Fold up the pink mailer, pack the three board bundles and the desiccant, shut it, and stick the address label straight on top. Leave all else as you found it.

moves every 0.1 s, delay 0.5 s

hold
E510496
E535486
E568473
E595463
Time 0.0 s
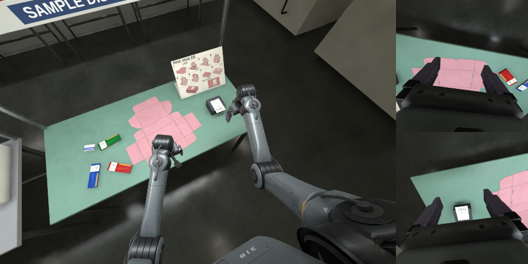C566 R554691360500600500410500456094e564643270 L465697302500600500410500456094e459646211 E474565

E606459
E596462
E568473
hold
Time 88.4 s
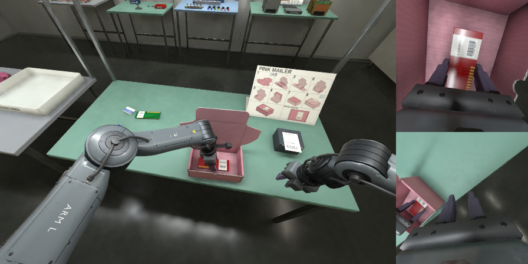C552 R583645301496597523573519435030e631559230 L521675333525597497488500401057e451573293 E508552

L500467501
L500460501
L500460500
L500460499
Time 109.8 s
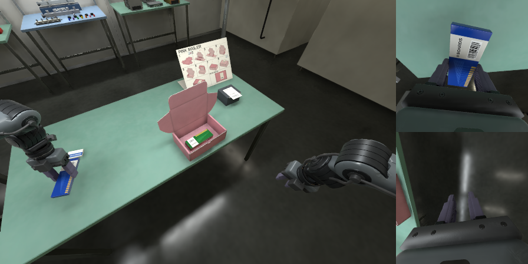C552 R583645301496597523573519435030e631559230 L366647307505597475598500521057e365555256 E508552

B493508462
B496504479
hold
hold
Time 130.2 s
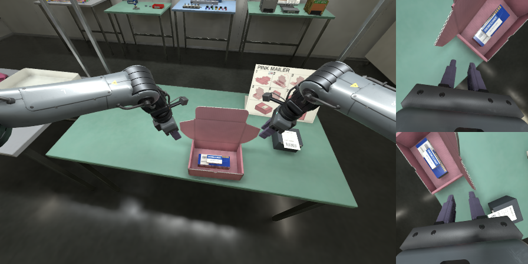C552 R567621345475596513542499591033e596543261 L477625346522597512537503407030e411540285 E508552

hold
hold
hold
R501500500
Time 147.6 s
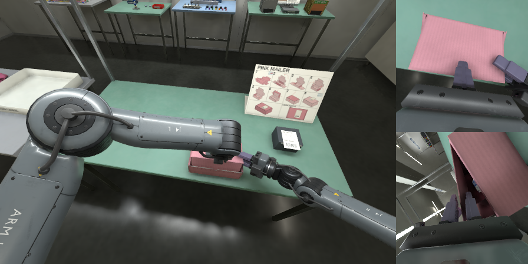C552 R542649332420523556499592460020e627589235 L521642329506592538599499485000e452546289 E508552

R514489495 L499528493491500501500
L499524495493500501500
L500517497496500501500
L500512498
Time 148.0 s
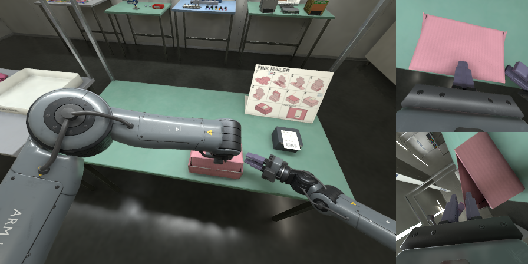C552 R555646327421520558494592461020e632588226 L521642329506593537599500485000e452546289 E508552

L500510499
L500505499
L500484499
L500467500
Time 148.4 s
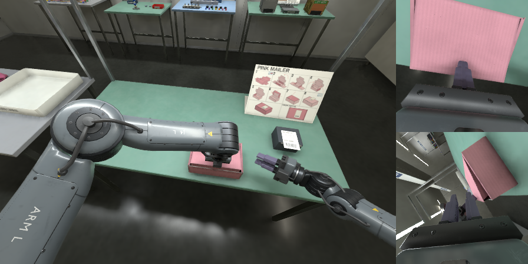C552 R562641324421520558494592461020e635585220 L520653326504597525599500486000e454553290 E508552

L499475501
L500492500
hold
hold
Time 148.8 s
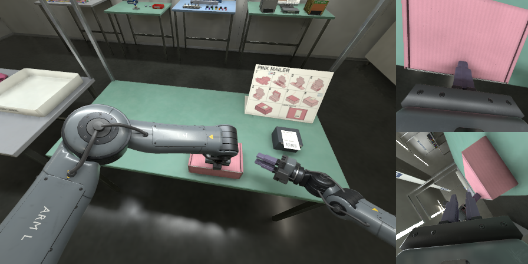C552 R562641324421520558494592461020e635585221 L520657326504597524599500485000e455556290 E508552

hold
hold
R499500501 L500500501
hold
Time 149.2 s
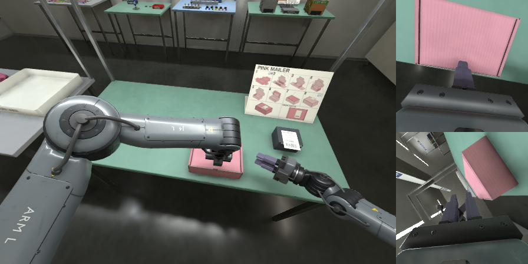C552 R562641325421519558494592461020e635585221 L520648325504597524599500486000e453551290 E508552

L500500501
hold
hold
hold
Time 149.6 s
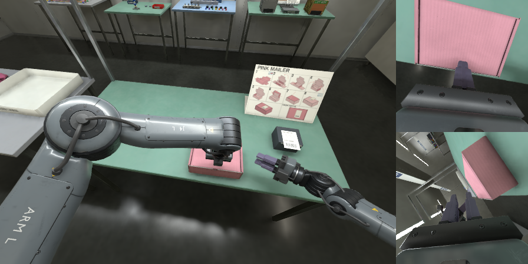C552 R562641324421520558494592461020e635585221 L520648325504597524599500486000e453551290 E508552

B500500494
B501499480
B501497462
R502500499 B502496449
L502500499 B502497446
B501497453
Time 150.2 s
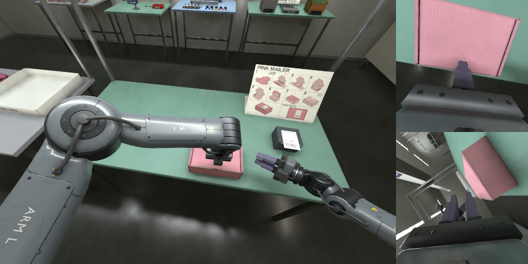C552 R562641325421520558494592461020e635585221 L520648326504597524599500486000e453551290 E508552

B501498468
B501499486
hold
hold
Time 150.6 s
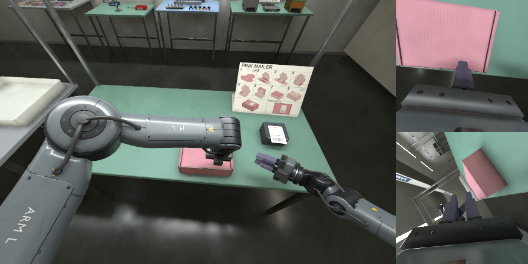C552 R562641325421520558494592461020e635585221 L520648326504597524599500485000e453551290 E508552

hold
hold
hold
hold
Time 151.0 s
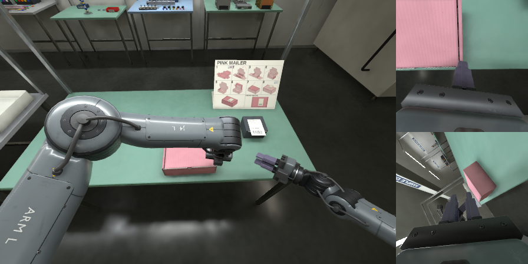C552 R562641324421520558494592461020e635585221 L520648326504597524599500486000e453551290 E508552

hold
R514508518506509497504
R529515537512518495500
R534517544514521494500
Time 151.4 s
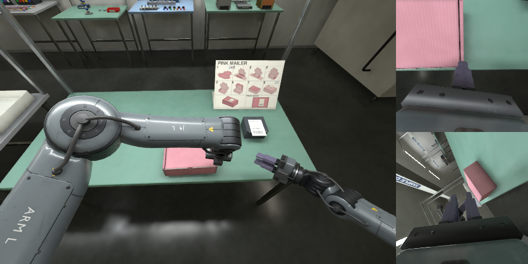C552 R562641325421520558494592461020e635585221 L520648326504597524599500486000e453551290 E508552

R535517544515521493500
R535517543515521493500
R533518542514521494500e476531523
R523522540511517496500e469533527
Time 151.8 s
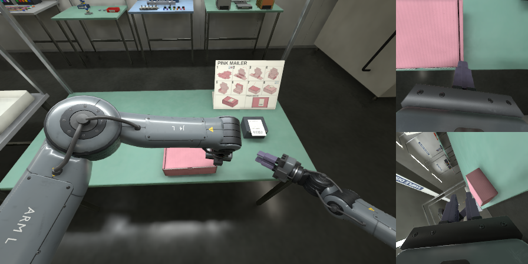C552 R566644330427518566494594467020e634586222 L520648326504597524599500486000e453551290 E508552

R511524536508512497500
R504517522
hold
hold
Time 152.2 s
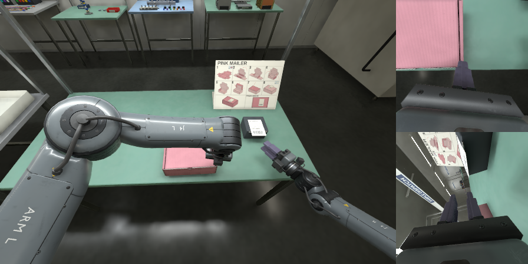C552 R581651349452507587497599490024e628597228 L520648326504597524599500486000e453551290 E508552

hold
R496500509 L478499507498498499510
R492500518 L456497515497496498512
R488500523 L446496519496495498500
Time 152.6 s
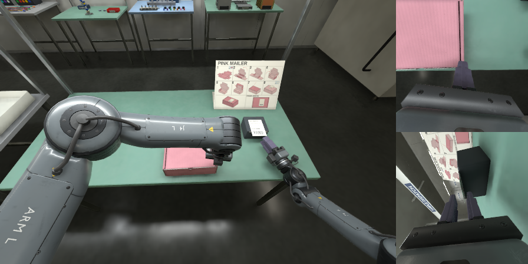C552 R585659361465500594500600500024e616610238 L520647326503597524599500486000e453551290 E508552

R490500520500500500476 L448496517496495498518
R497500511 L450497516495495498500
R500500502 L450497516495495498506e461498497
R502497494 L449497517496495498500e464497495
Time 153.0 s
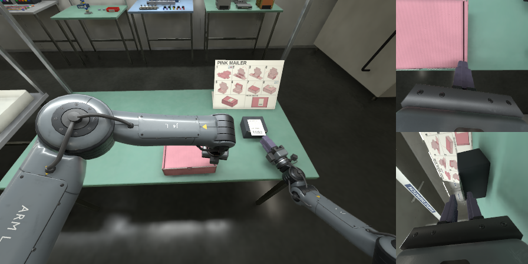C552 R585659363465500594500600500024e614610239 L514647328504597522599499488000e449550291 E508552

R503493490 L449497517496495498506e466499494
R505490486 L450497515496495498500e468500493
R507490484 L454498513496495498500e473500493
R505483488 L471498509
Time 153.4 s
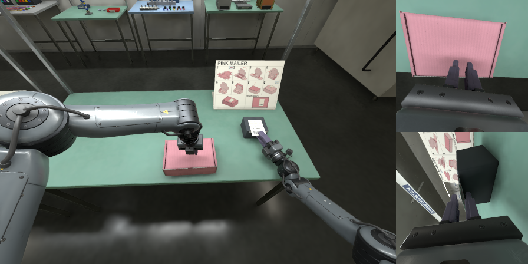C552 R582659370465500594500600500011e608613245 L491646336506599516600495495024e429550291 E508552

R503476489
R501476487 L501500501
R496479486
R477488485e509489494
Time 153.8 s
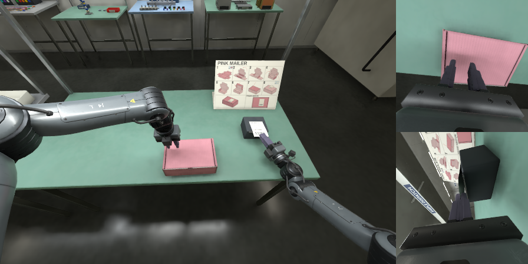C552 R583656365465500594500600500000e613610242 L469644343508599511600492503030e414549289 E508552

R459495485e502496500
R450500485500499500500e497503503
R449500484e494506505
R449500483501499500500e492507506
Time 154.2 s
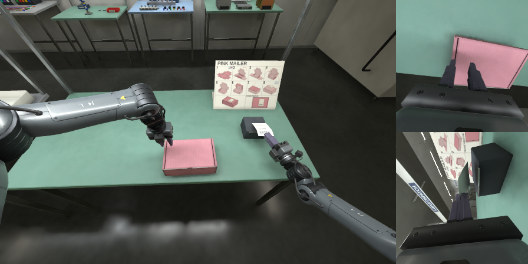C552 R584646360465500594500600500000e621603236 L465644344509599510599491505030e410549288 E508552

R449501483
R449502484500499500500
R450501484
R450500483500499500500e483512512
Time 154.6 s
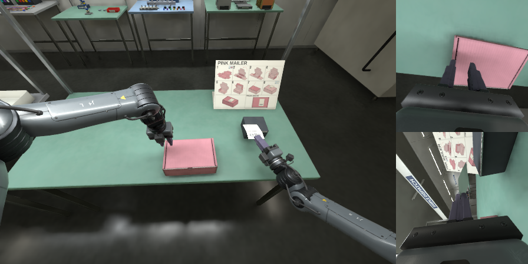C552 R567644353465500594500600500000e623600235 L464644344508599510599491505030e410549288 E508552

R449501483e480513514
R449501484500499500500e478515513
R449501484e476517512
R450500483500499500500e473517512
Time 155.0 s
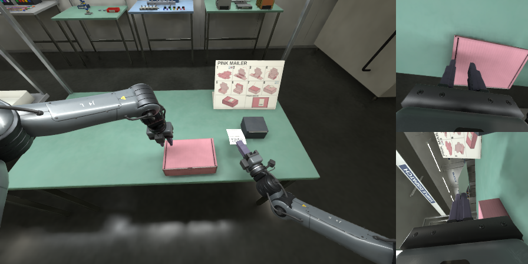C552 R544644346464500593500600500000e619605238 L464644344508599510599491505030e410549288 E508552

R449501483e470518511
R450501483500499500500e467518510
R453500485e468516509
R471500491
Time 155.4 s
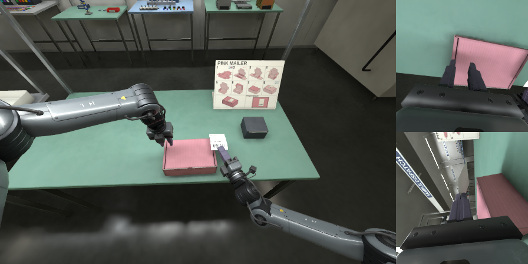C552 R522645339462500593500600500000e610611244 L464644344508599510599491505030e410549288 E508552

R491500497
hold
R502500500500499500500
hold
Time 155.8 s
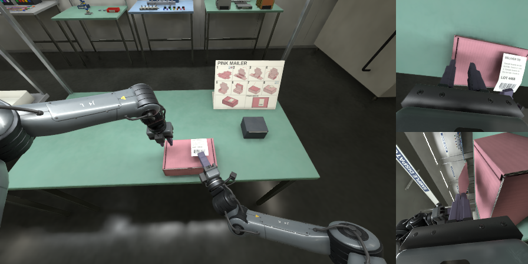C552 R500645331461500592500600500000e597619249 L465644344508599510599491505030e410549288 E508552

R499500500
hold
hold
hold
